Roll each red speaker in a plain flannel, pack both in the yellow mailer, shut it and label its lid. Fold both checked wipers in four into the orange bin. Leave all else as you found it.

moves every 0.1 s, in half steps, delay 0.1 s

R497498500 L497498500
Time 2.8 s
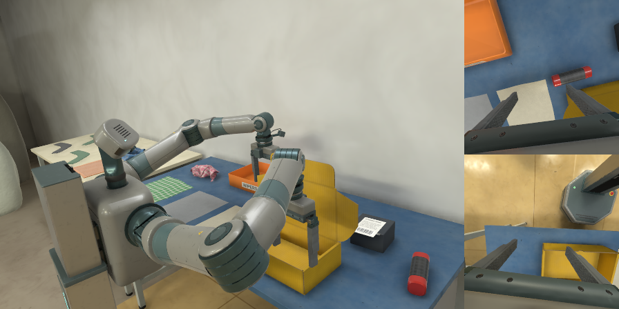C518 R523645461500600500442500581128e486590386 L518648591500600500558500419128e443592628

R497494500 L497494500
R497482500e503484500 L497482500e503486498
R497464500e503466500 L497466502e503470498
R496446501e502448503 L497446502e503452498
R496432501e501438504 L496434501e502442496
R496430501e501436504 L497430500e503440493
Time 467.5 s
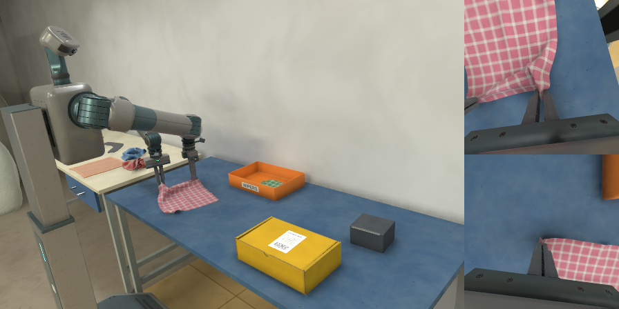C518 R424680713500600499543500410002e440586632 L382680693501600499410500457010e331573746

R478518545 L478520545e469500512
R482514533 L483514534e480494509
R490508520 L490508520e491496504
L495502511501500502500
R498498501
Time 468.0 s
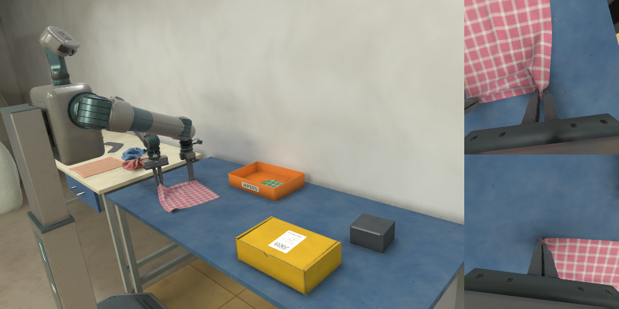C518 R420684721500600500543500410002e428589640 L379684701501600500410500457010e324573749

hold
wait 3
L499498496
R502496496 L501498494
hold
L502498496
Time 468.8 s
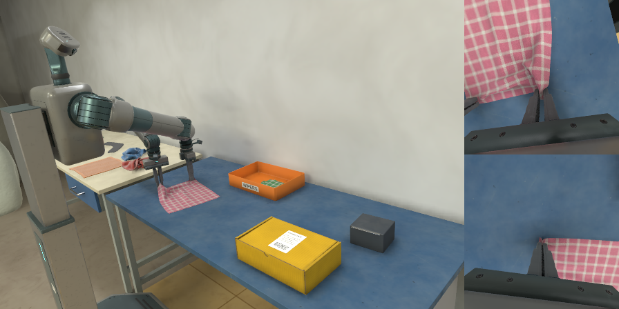C518 R420684721500600500543500410002e427589640 L379684701500600500410500457010e324572749

hold
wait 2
R499504496 L500504497
R499512496 L499510496
R499516496 L499514496
R500514497 L500514497
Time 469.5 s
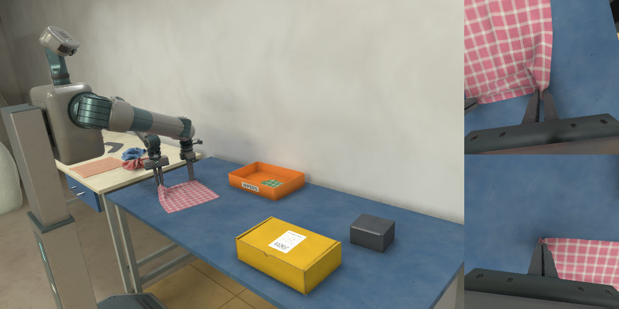C518 R420685721500600500543500410002e427589640 L379685701500600500410500457010e325573749

R500508497
R499504498500500500510 L500504497500500500510
R497502500500500500507 L495500496500500500509
R495500503500500500508 L491500494500500500509
R495500506 L487500492
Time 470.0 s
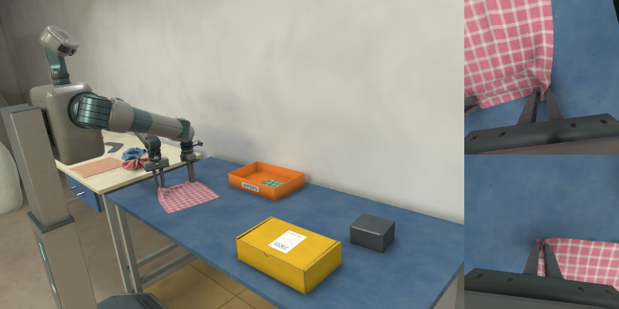C518 R420687721500600500543500410009e425590641 L379687701500600500410500457019e325574748

R493500507500500500513 L487500492500500500517
R494500509 L486500490
R494500509500500500508 L486500490500500500509
R494500509 L486500490
R493500507 L487500492
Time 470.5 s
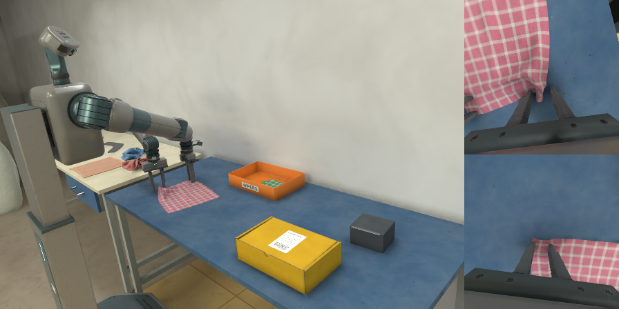C518 R420687723500600500543500410033e422590643 L377687700500600500410500457047e323575749

hold
hold
hold
L498498497
hold
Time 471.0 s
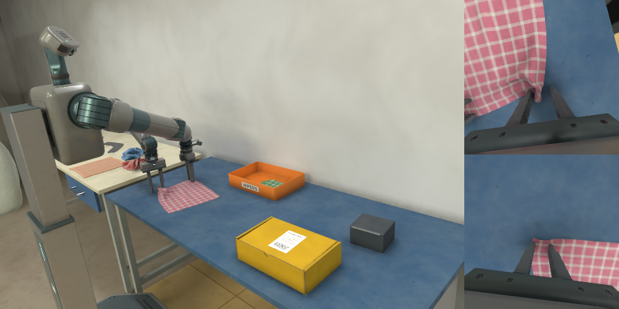C518 R419687724500600500543500410033e420590644 L375687699501600500410500457047e322575749

hold
R499490498 L499474498500496500500
R498480497 L499448498500492500500
R498466497 L502420499500488500500
R498454497503500500503 L500408497501484502500
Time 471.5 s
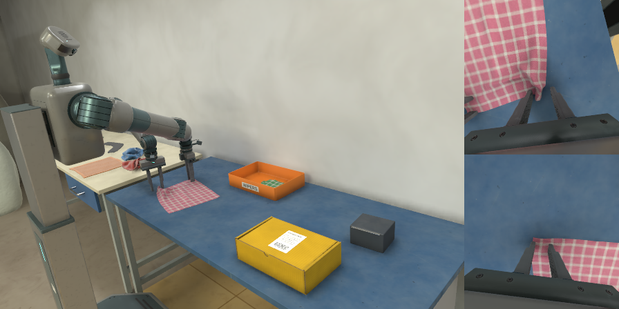C518 R419686725500600500543500410033e421590644 L375683699501600499411500454046e322574750

R499450496501500502503e523472498 L502422496501474502500e494456512
R500452497 L499444496501466502500e494470509
R500458497500500500500 L500466493500460500500
R499464496 L501476492500458500500
R501468494 L504480488500456500500
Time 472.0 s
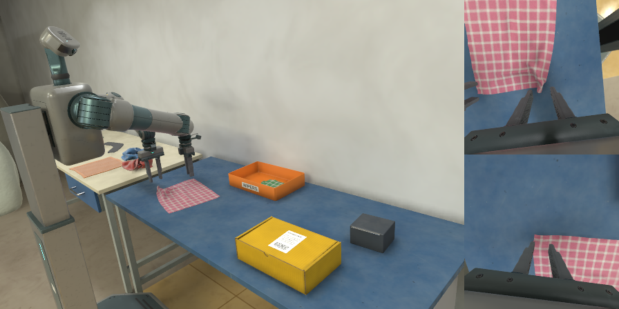C518 R419677725500600500543500410036e426585643 L375670699500600500422500437046e320566752

R503470490 L505480487500456500500
R505472487 L506480484500456500500
R507472483500498500500 L506482481500456500500
R510474480 L507484478500456500500
R511474477500498500503 L509486474500456500500
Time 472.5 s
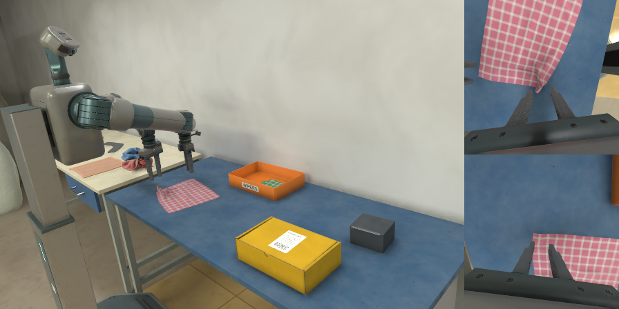C518 R420672723500600500544500410036e430582641 L376667696500600500445500417046e320568751

R513476474 L510486473500456500500
R515476470 L511488470500456500500
R517478466 L513488466500456500500e526510489
R521478463 L513490466500456500500
R521480461 L515490462500456500500
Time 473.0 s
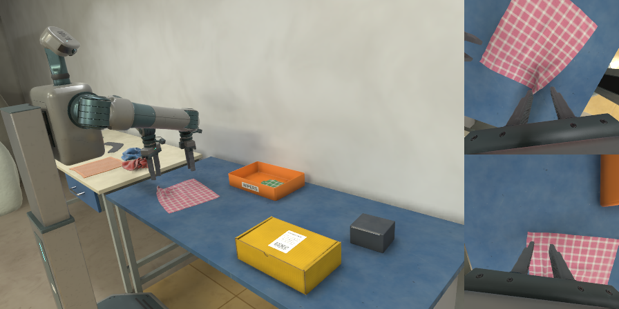C518 R423667718500600500544500410039e437579637 L378664691500600500473500404046e323570750

R523482457 L515492462500456500497
R524482454e539486465 L515492460500456500497
R527484451498500501503 L516494457500456500500
R527484449 L518494453500456500500
R529486448 L518494453500456500500
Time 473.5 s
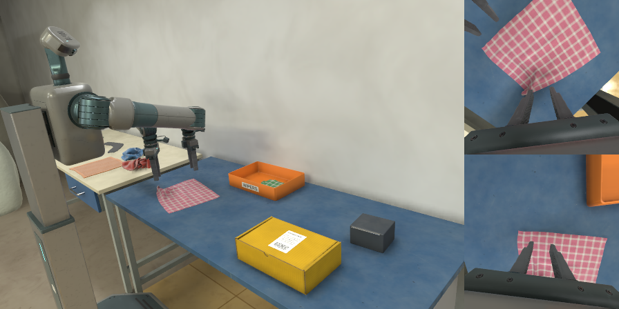C518 R428664710500600500544500410042e446577630 L382663684500600500503500400043e329574747

R531488444500498500500 L520494452500456500500
R533490442 L520496449500456500500
R531492444 L518498450500460500500
R527494449 L518498453500464500500
R523496457 L514498461500470500500
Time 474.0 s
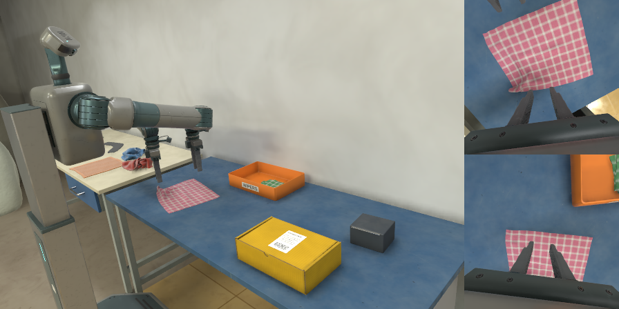C518 R435662700500600500545500411042e454575620 L386662674500600500533500406043e336580742

R517498466 L510498469500476500500e526510481
L506498481
R504498488 L503498490
hold
hold
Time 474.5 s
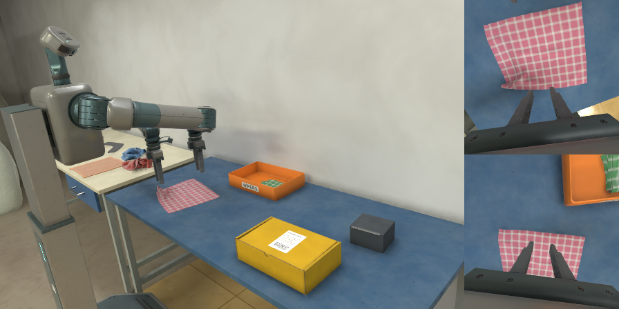C518 R438662694500600500545500411042e458575614 L388662670500600500545500411043e341582739

R499498498
hold
L499498508500498500494
L498500528
L495504555500496500490
L494508578
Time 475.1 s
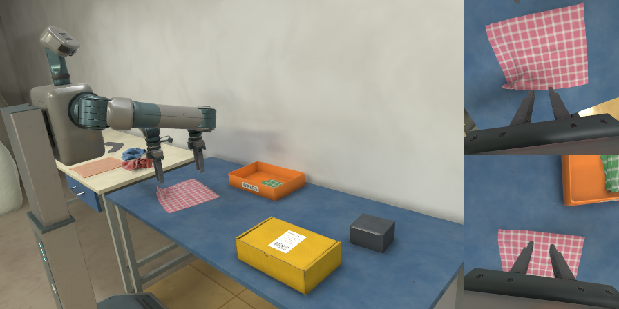C518 R438662694500600500545500411042e458575614 L388662672500600500545500411027e340582739

L494516592500496500492
L494522595500496500500
L496528591502494499494
L496534584502494499500
L497538576502494499496
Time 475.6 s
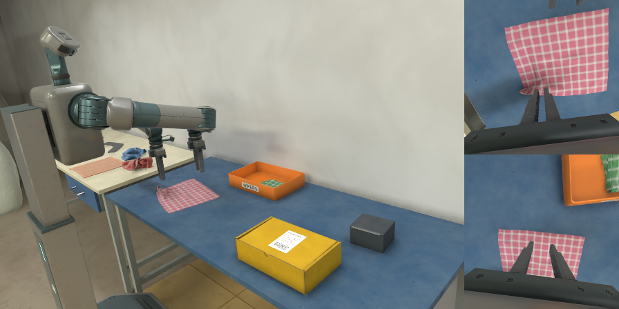C518 R438662694500600500545500411042e458575614 L387667690500600500548500412013e328580746

L500542569500494500500e466502512
L502550562
L505560555
L502568545
L499566533
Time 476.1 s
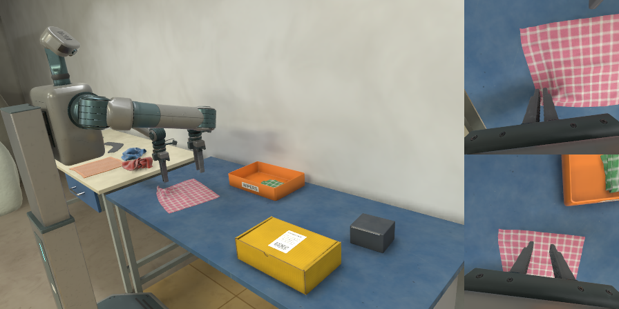C518 R438662694500600500545500411042e458575614 L387677703500600499551500414008e320581748

L491556519502500499503
L483540500502500499503
L476524487502500499503
L474510481502500499496
L473502480
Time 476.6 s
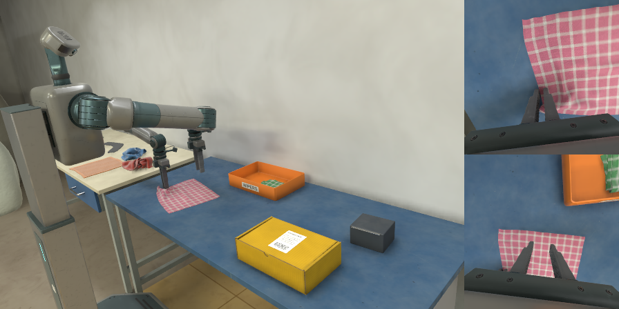C518 R438662694500600500545500411042e458575614 L384686706500600500551500414004e318586747

L469500478
L465498476e487502502
L461500473e485502503
L459498473500500500497
L459500473
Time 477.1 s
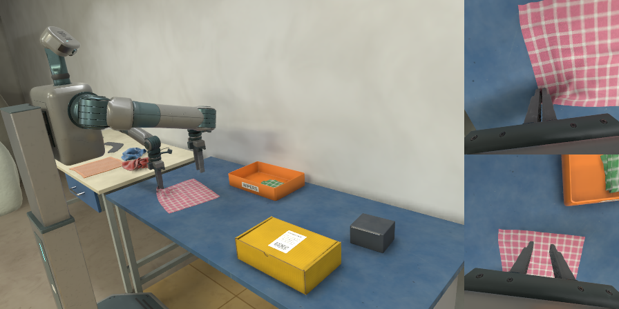C518 R438662694500600500545500411042e458575614 L378687701501600500551500414000e314587747

L459498473498500501507
L459498473
L458498476
L457498474
L461498476
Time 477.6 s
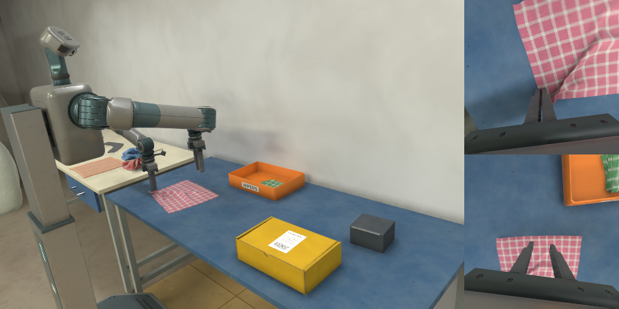C518 R438662694500600500545500411042e458575614 L370687696500600500551500414004e310589747

L464498477
L469500480
L474500484
L478488483500500500509e497494502
L483470480
